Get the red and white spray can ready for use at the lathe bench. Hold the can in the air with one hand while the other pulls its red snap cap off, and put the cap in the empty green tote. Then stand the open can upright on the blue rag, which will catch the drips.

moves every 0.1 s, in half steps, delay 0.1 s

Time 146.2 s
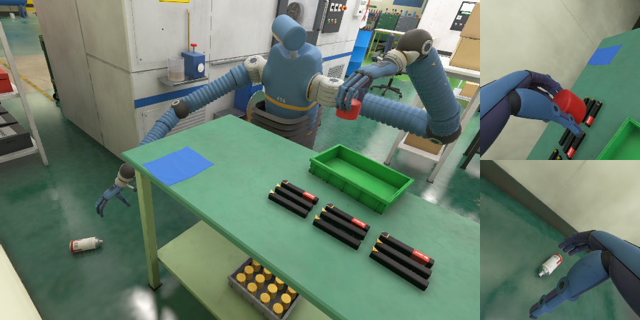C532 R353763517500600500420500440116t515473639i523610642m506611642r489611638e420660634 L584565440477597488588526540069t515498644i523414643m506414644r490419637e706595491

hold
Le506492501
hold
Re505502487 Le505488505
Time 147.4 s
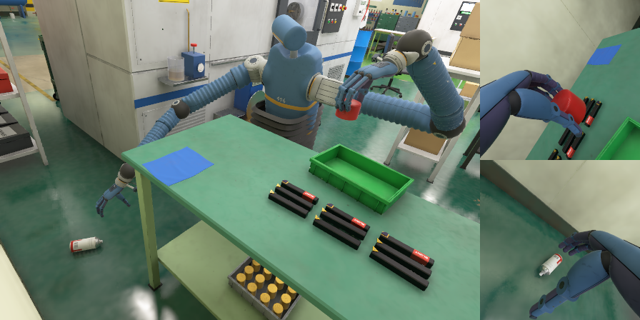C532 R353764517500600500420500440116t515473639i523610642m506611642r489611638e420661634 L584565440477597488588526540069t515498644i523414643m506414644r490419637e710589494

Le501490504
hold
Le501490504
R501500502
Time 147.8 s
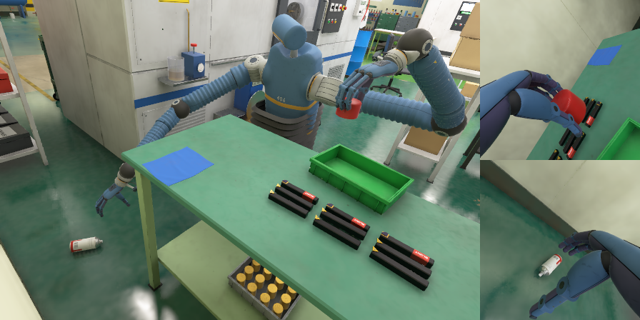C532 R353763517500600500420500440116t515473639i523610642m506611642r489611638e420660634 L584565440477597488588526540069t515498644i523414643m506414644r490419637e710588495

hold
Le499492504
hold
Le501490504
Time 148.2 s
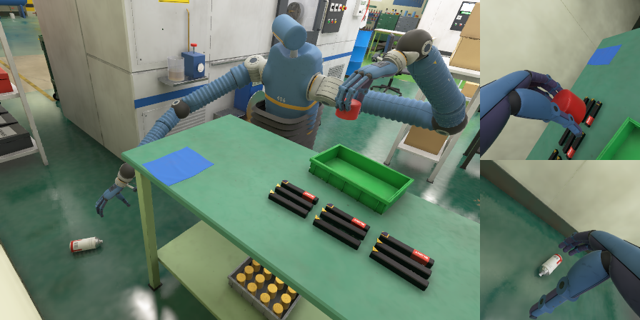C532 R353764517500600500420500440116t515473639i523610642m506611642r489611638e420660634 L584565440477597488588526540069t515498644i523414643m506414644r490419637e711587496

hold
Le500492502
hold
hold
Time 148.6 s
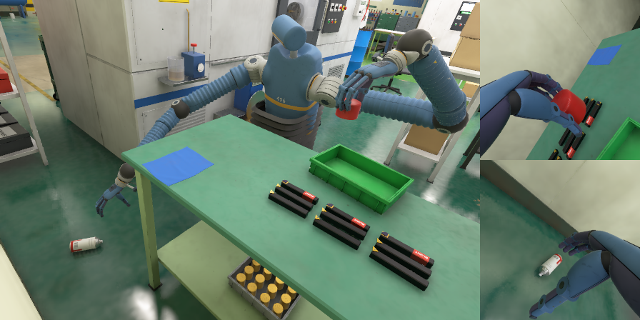C532 R353763517500600500420500440116t515473639i523610642m506611642r489611638e420661634 L584565440477597488588526540069t515498644i523414643m506414644r490419637e712585496

hold
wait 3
R501500502 L499500504
R503516503e502514490 L498512501e494518492
R505536505500500498500e496530493 L498528500500500498500e488542484
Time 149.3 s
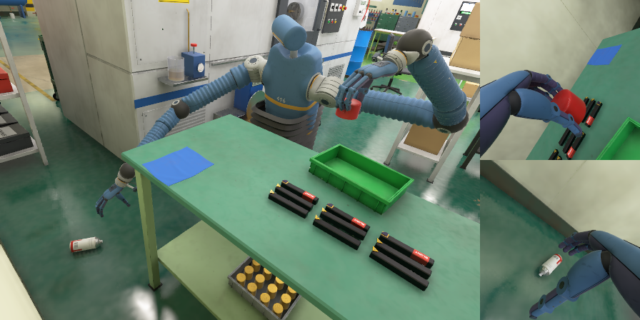C532 R353764517500600500420500440116t515473639i523610642m506611642r489611638e420661634 L584566440477597488588526540069t515498644i523414643m506414644r490419637e712585496

R505552505e489546495 L497546497502500499500e484562481
R503556505e488552497 L496552499e486570484
R501546504500500500500e488548497 L499546504500500500500e489566487
R499536504e488544497 L503536505e489558487
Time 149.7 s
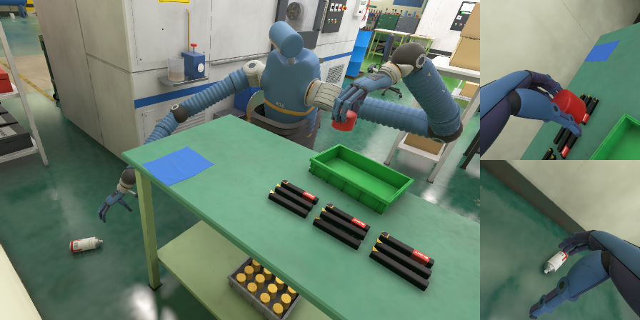C532 R355776518501600501420501440116t515473639i523610642m506611642r489611638e418669634 L583576439478597489588525540069t515498644i523414643m506414644r490419637e710597494

R502536500e488546497 L501532504500500500500e489554487
R500538500e488550499 L500536502e487556486
R500540502e487552501 L500538502e486560484
R498532501500500500500e487548503 L500534502e486558484
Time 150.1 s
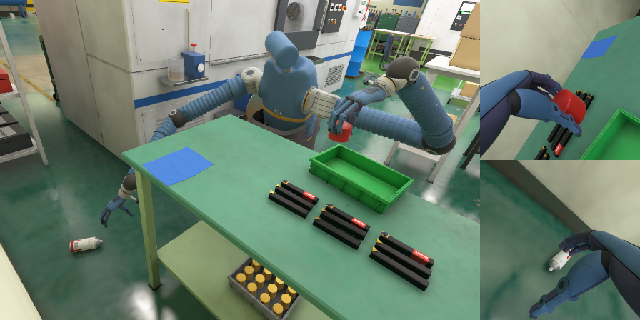C532 R355785518501600501420501440116t515473639i523610642m506611642r489611638e414678636 L584585439478597489588525540069t515498644i523414643m506414644r490419637e708610492

R500528498e487546501 L501530504e485556486
R499526498e485546500 L502528507e485556486
R498526500e484548504 L502528507e484560483
R497516497e482546508 L502520507e475564477
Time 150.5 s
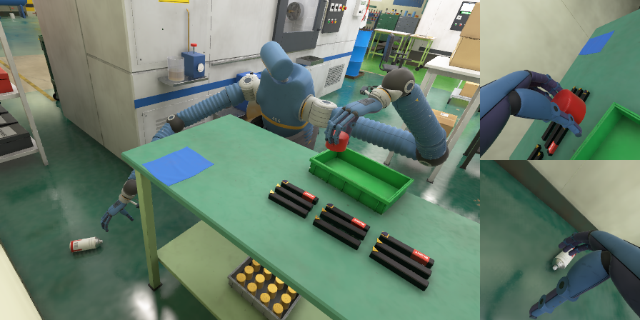C532 R354793518501600501420501440116t515473639i523610642m506611642r489611638e411688638 L584593439478597489588525540069t515498644i523414643m506414644r490419637e706622489

R495498495498500501500e484530504 L502504507498500501500e475552477
R495486497 L505492505e483526487
R495482497 Le493504496
R501498502 L501496504
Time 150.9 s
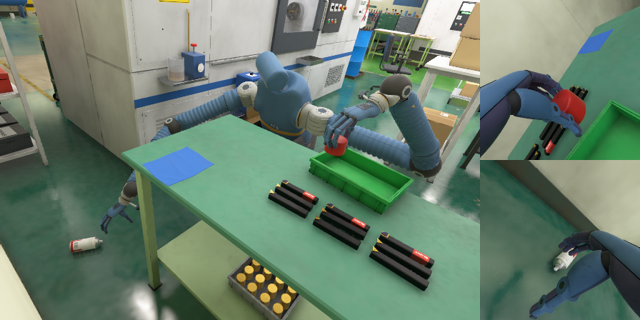C532 R353793516500600500420500440116t515473639i523610642m506611642r489611638e406692640 L584595440477596488588526540069t515498644i523414643m506414644r490419637e703632485

hold
hold
R502500500 L500498502
hold
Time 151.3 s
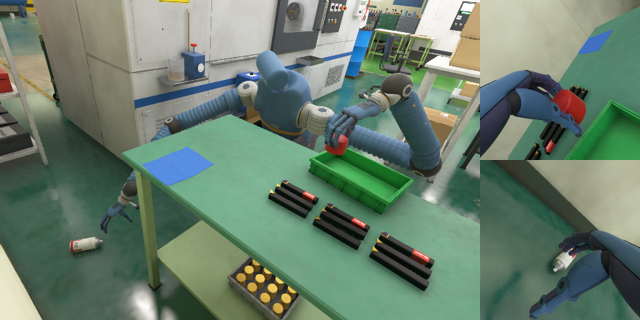C532 R353794517500600500420500440116t515473639i523610642m506611642r489611638e407693640 L584596440477597488588526540069t515498644i523414643m506414644r490419637e702632485

hold
hold
R500500502
hold
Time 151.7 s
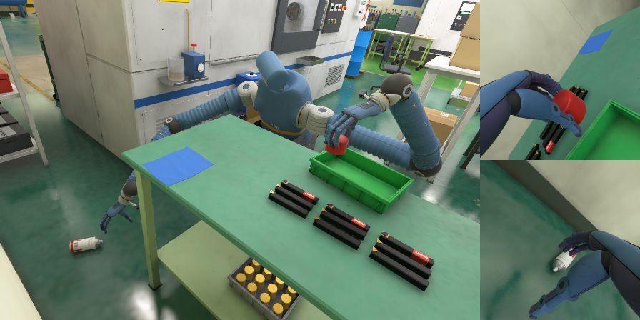C532 R353794517500600500420500440116t515473639i523610642m506611642r489611638e407693640 L584596440477597488588526540069t515498644i523414643m506414644r490419637e703632485

hold
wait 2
Rt501500500i500501500
Rt524514504i501510497m500505500r500501500
Rt561553497i502520492m499519499r499511498
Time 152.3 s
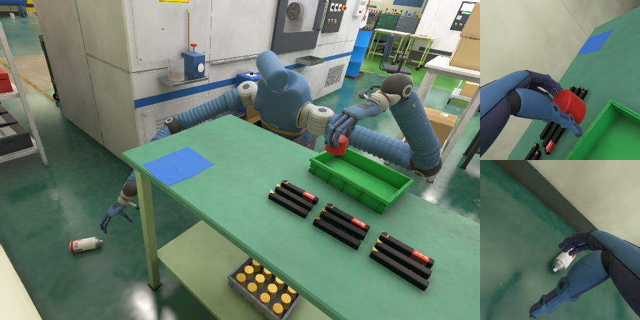C532 R353794517500600500420500440116t522477640i523614641m506613642r489612638e407693640 L584596440477597488588526540069t515498644i523414643m506414644r490419637e703632485

Rt569590475i503538479m499544488r497527493
Rt535609451i503536476m498544484r494537485
Rt487591451i501519486m499530483r494535479
Ri501510490m499513489r496519486
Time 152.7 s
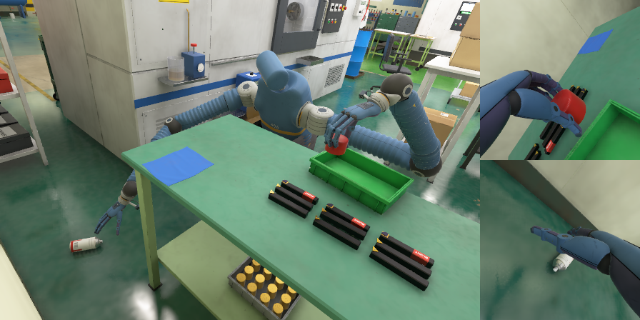C532 R353794517500600500420500440057t592585602i526654618m505660629r485648626e407693640 L584596440477597488588526540069t515498644i523414643m506414644r490419637e703632485

Rt482518491m500509491r498510490
Rt489507497
Ri499490509r502494505
Ri499487512r503490510
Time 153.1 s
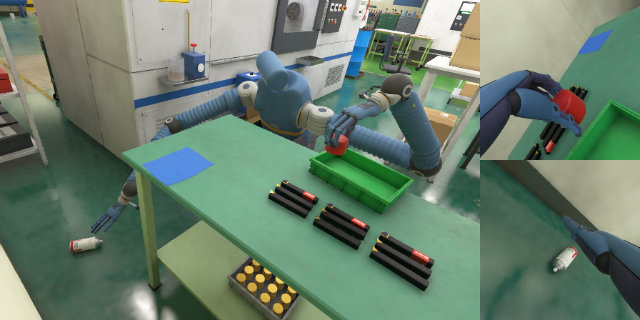C532 R353794517500600500420500440032t564619584i527660612m504672618r482662613e407693640 L584596440477597488588526540069t515498644i523414643m506414644r490419637e703632485

Ri499487512r503489510
Ri499489509r502491507
hold
Rr500495503
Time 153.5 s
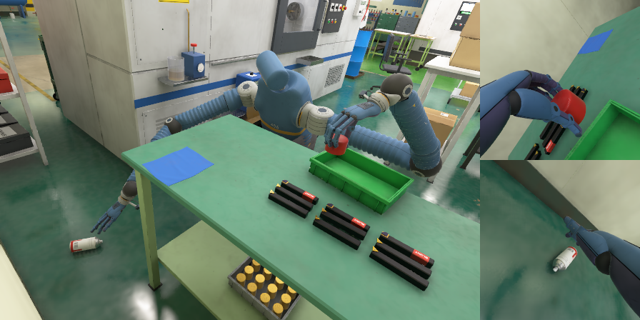C532 R353794517500600500420500440021t562621583i525642628m504672618r485648626e407693640 L584596440477597488588526540069t515498644i523414643m506414644r490419637e703632485

Rr500495502
Rr500495502
hold
hold
R485512511497502503500
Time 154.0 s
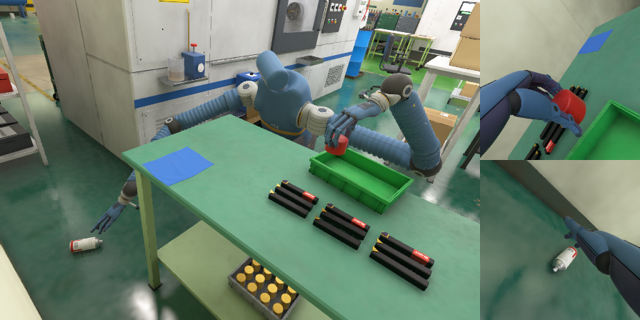C532 R353794517500600500420500440020t562621583i525640630m504672618r486641629e407693640 L584596440477597488588526540069t515498644i523414643m506414644r490419637e703632485

R470530521497504505500
R460544529494506507500
R451546529494506509500
R448550534494508509500
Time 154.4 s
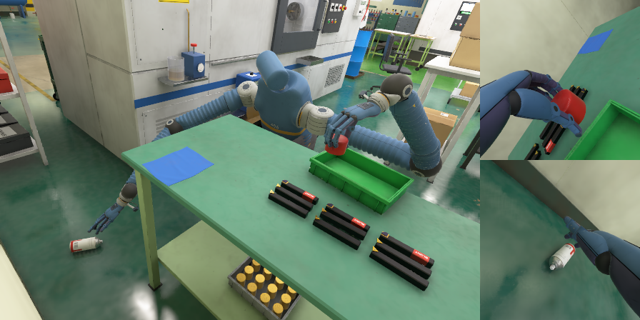C532 R346801521496600497418495443020t562621583i525640630m504672618r486641629e408696640 L584596440477597488588526540069t515498644i523414643m506414644r490419637e703632485

R450552533494508509500
R456554526494506509500
R467556516496504507500
R477552509
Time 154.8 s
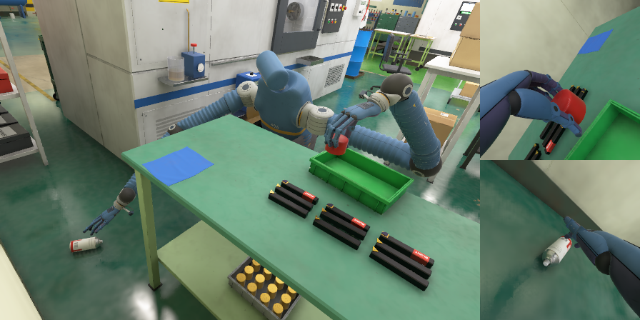C532 R335814526491599493416489447020t562621583i525640630m504672618r486641629e413702636 L585596440477597488588526540069t515498644i523414643m506414644r490419637e703632485

R485546502
R490538499
R494530499
R496516499
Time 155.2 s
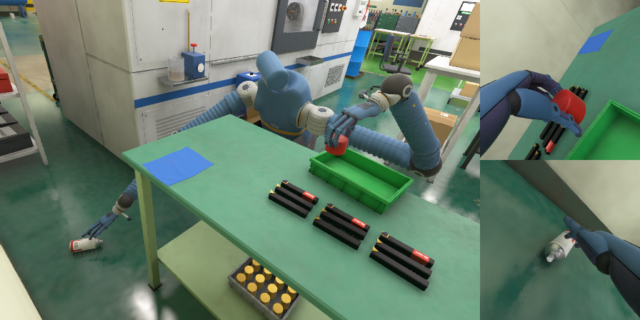C532 R331824526490599493416488448020t562621583i525640630m504672618r486641629e419707626 L584596440477597488588526540069t515498644i523414643m506414644r490419637e703632485

hold
hold
hold
hold
hold
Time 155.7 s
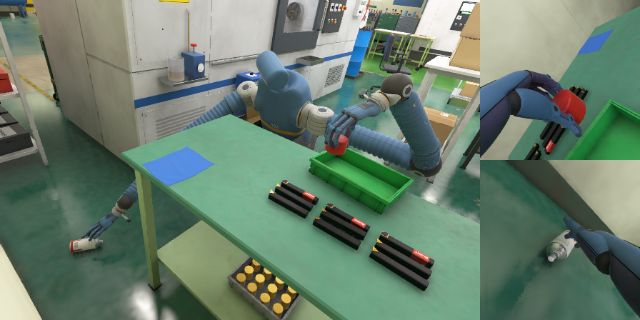C532 R331825526490599493416487448020t562621583i525640630m504672618r486641629e422708621 L584596440477597488588526540069t515498644i523414643m506414644r490419637e703632485

R504496501
R506494501
hold
hold
hold
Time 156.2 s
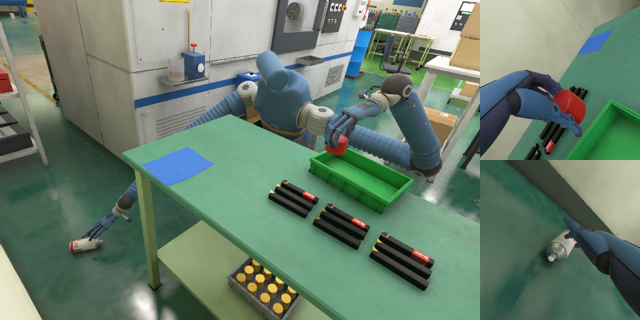C532 R331825526490599493416487448020t562621583i525640630m504672618r486641629e421708622 L584596440477597488588526540069t515498644i523414643m506414644r490419637e703632485

R504498501
R504502501
R502506500498500500500
R502508500
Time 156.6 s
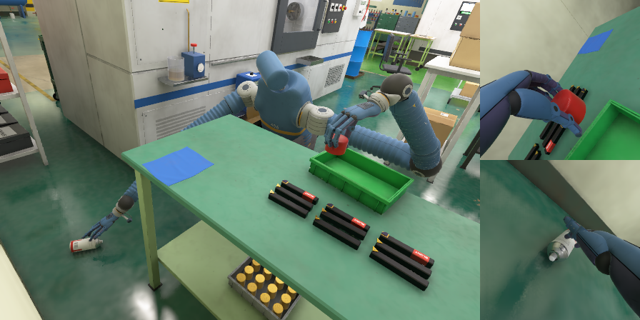C532 R331826525490599493416487448020t562621583i525640630m504672618r486641629e422709622 L584596440477597488588526540069t515498644i523414643m506414644r490419637e703632485

R501508502
R504506501
R504504501
R503504505
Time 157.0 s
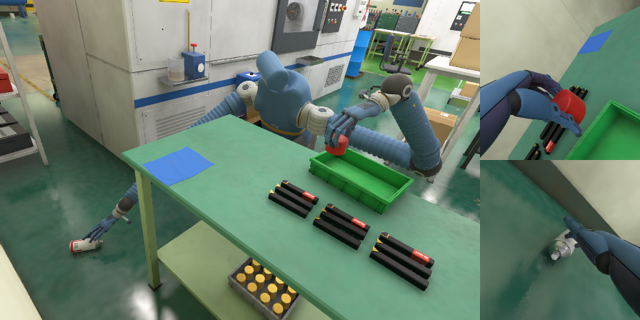C532 R331829525490599492416487448021t562621583i526641629m504672618r486641629e424710618 L584596440477597488588526540069t515498644i523414643m506414644r490419637e703632485

R505506503i499498500
R507506504500502498500i498498501
R507506504i496495502r501499501
R509506506i495494504r503497503
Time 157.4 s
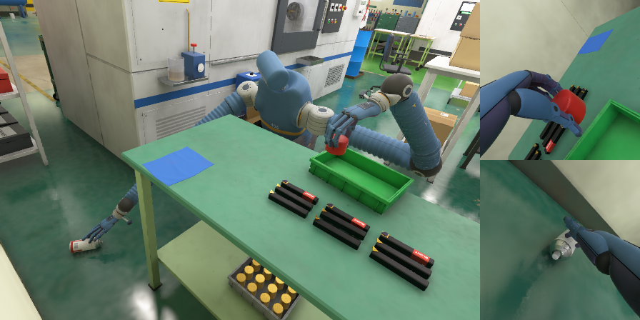C532 R331830525489599491416486448021t562621583i527642627m504672618r484643628e427711614 L585596440477597488588526540069t515498644i523414643m506414644r490419637e703632485

R505494503500500498500i494491506r504495504
R507492506503500497500i493492506r507493505
Ri492493505r508493504
Ri492495504r509494502
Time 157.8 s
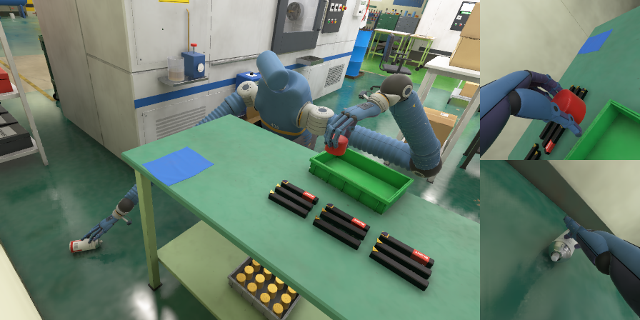C532 R330830524487599490416484448019t562621583i526638631m504672618r484640630e428711613 L584596440477597488588526540069t515498644i523414643m506414644r490419637e702632485

Ri491497502r510497500
Ri492499501r509498499
R514500510504502493500i492500498r506500499
R517500513i495504496r501500500
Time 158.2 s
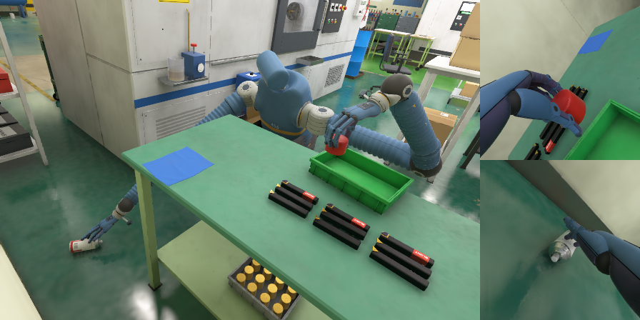C532 R330829524487599490416484448020t562621583i523639631m504672618r491641628e428711613 L585596440477597488588526540069t515498644i523414643m506414644r490419637e703632485

R521500514i497505494r496498502
R524500512i500501498r493495505
R525498508i504495503r492492507
R525496506i507490508r494491507
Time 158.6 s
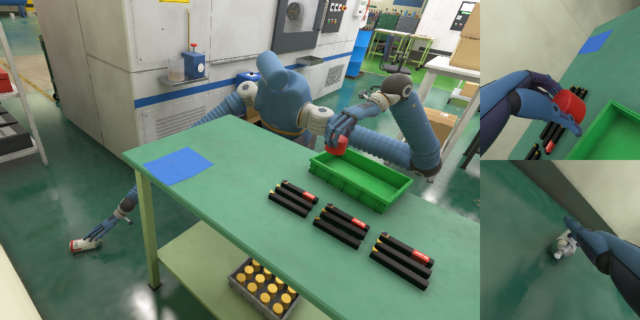C532 R332830526488599491416485448023t562621583i522645625m504672618r483645626e425711619 L584596440477597488588526540069t515498644i523414643m506414644r490419637e702632485

R523496506i509493506r501487508
R517498504i506494505r509489506
Ri500495504r512493503
Ri492498503r511498499
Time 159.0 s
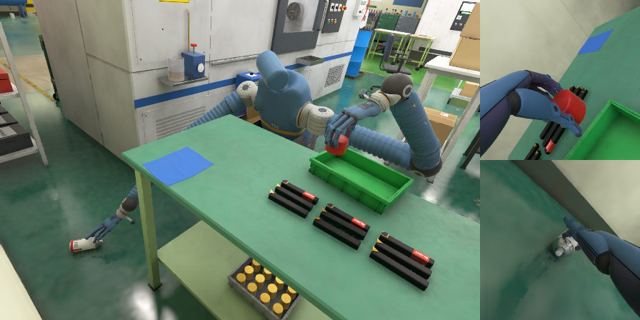C532 R335829527488599492415486448019t562621583i533637631m504672618r481638632e422711625 L585596440477597488588526540069t515498644i523414643m506414644r490419637e703632485

Ri489500500r511501497
Ri489502498r511503496
R505498503503500495500i489506494r510504497
R505490505504500493500i489506494r503502500
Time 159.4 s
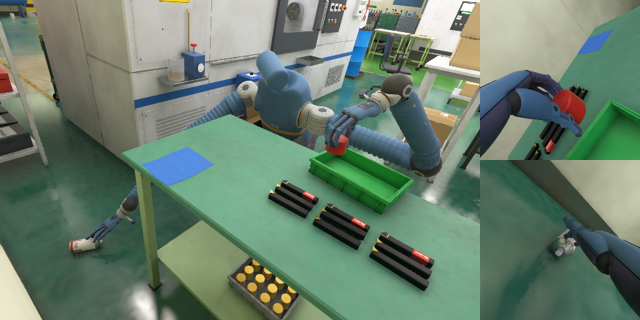C532 R335829526488599491416486448021t562621583i526641629m504672618r492643626e422711625 L585596440477597488588526540069t515498644i523414643m506414644r490419637e703632485

R501484502i490502496r496497505
R496484499501500494500i498496502r489495506
R493488496i506494505r489492507
R490494498i508496504r490494503
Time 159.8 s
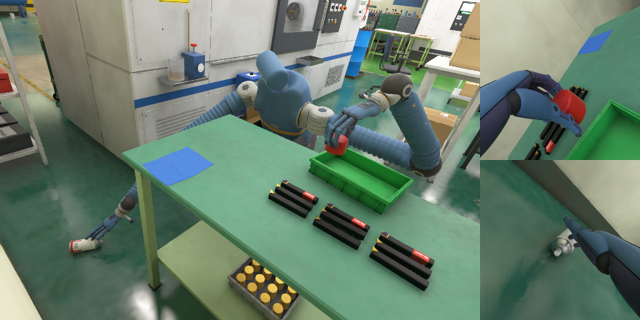C532 R335827526492599493415489448021t562621583i517642626m505672618r485640631e421709625 L584596440477597488588526540069t515498644i523414643m506414644r490419637e703632485

R494500499r500500498
Ri503500501r504504496
Rr505505497
R501496502i502499502r503503498
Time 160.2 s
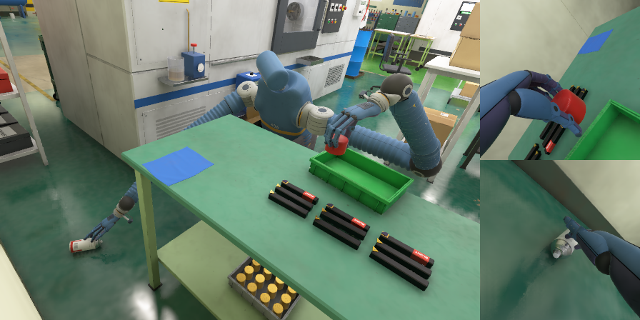C532 R333828526492599493415490448020t562621583i525640629m505672618r484640630e422709621 L584596440477597488588526540069t515498644i523414643m506414644r490419637e703632485

hold
Ri501498501
R503498503i499498500
R503500503i498501498
R503502503i496501498
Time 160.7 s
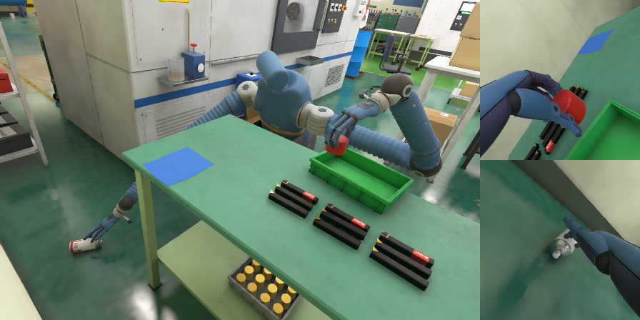C532 R333828526492599493415490448020t562621583i527639630m505672618r486641629e422709620 L584596440477597488588526540069t515498644i523414643m506414644r490419637e703632485

R504504501i496500499
R504504501i496499501r500499501
R503496503500500500500i497498502
R505494505i498495505r502497502
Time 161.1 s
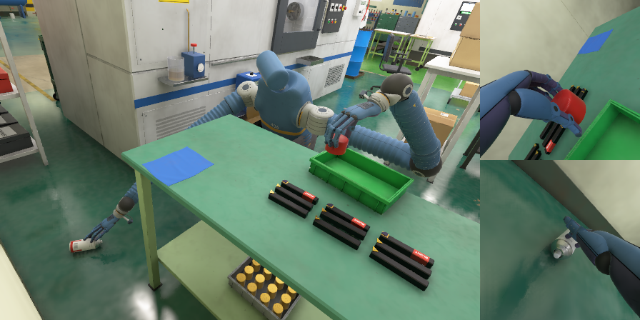C532 R333829525491599493415489448021t562621583i524641628m505672618r485642628e424710618 L585596440477597488588526540069t515498644i523414643m506414644r490419637e703632485

Ri500494505r503496502
Ri501495505r503497502
Ri502495503r503498501
Ri501497501r501500500
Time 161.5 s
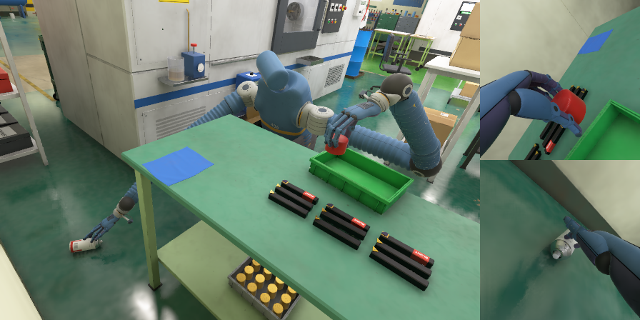C532 R332828525491599492416488448020t562621583i525639631m505672618r487639630e423709620 L584596440477597488588526540069t515498644i523414643m506414644r490419637e703632485

Ri500504496r499501499
R502496515i498505495r497502498
R495492534i497504495r496503499
R487488557i496501498r498501500
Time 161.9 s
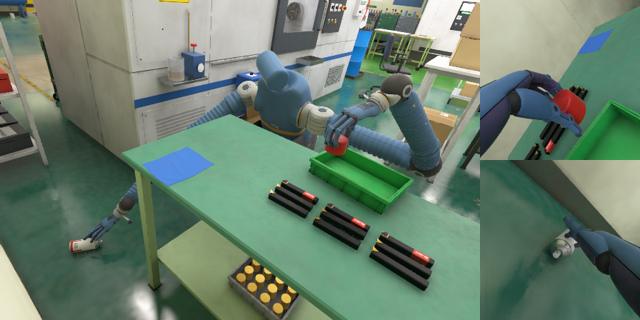C532 R332828526491599493416489448021t562621583i526642628m505672618r486641629e423709621 L584596440477597488588526540069t515498644i523414643m506414644r490419637e703632485

R482486572500500498500i498497502r500499501
R479484581i501497504r502498501
R478480585 L500496502
R479474590500502500500i502499502
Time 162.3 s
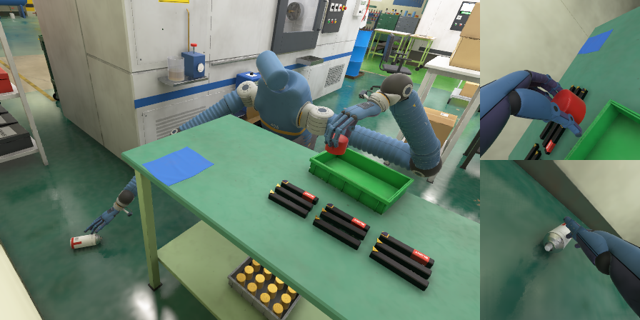C532 R327826540491599493415489448021t562621583i523641628m505672618r485641629e416707636 L585596440477597488588526540069t515498644i523414643m506414644r490419637e703632485

R483468591500506500500
R485466589499510498500
R484464585499510498500
R485470581500508498500
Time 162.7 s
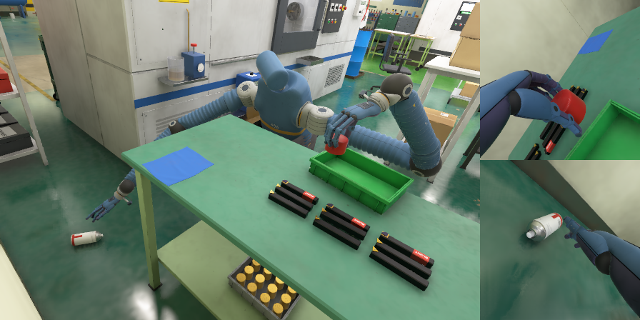C532 R322820559491599494413489451020t562621583i525640630m505672618r486641629e410702656 L584596440477597488588526540069t515498644i523414643m506414644r490419637e703632485

R486474579500508500500
R487478573500510500500
R487482567500510500500 L501496502
R490488555500508498500
